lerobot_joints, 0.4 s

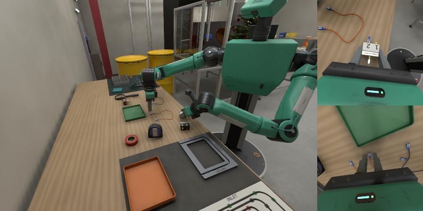R joints 35 66 -26 109 71 -105 77, 518 -468 44, 4 -4 -100, -75 -66 -1, 18. L joints 49 -8 -57 83 -106 84 -47, 451 -263 22, -35 -60 -72, -86 51 0, 45. Torso joints 546. Camera 1108 10 479, -72 -50 -48, -55 83 -4
{"right_j1.pos": 34.9, "right_j2.pos": 66.0, "right_j3.pos": -26.1, "right_j4.pos": 108.6, "right_j5.pos": 71.0, "right_j6.pos": -104.9, "right_j7.pos": 76.7, "right_grip.pos": 16, "left_j1.pos": 49.4, "left_j2.pos": -7.9, "left_j3.pos": -57.4, "left_j4.pos": 83.1, "left_j5.pos": -105.9, "left_j6.pos": 84.3, "left_j7.pos": -47.5, "left_grip.pos": 40, "t1.pos": 545.6}

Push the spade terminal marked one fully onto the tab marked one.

{"right_j1.pos": 32.0, "right_j2.pos": 65.7, "right_j3.pos": -26.7, "right_j4.pos": 110.1, "right_j5.pos": 69.6, "right_j6.pos": -102.6, "right_j7.pos": 78.9, "right_grip.pos": 16, "left_j1.pos": 49.4, "left_j2.pos": -7.9, "left_j3.pos": -57.4, "left_j4.pos": 83.1, "left_j5.pos": -105.8, "left_j6.pos": 84.3, "left_j7.pos": -47.5, "left_grip.pos": 28, "t1.pos": 545.6}
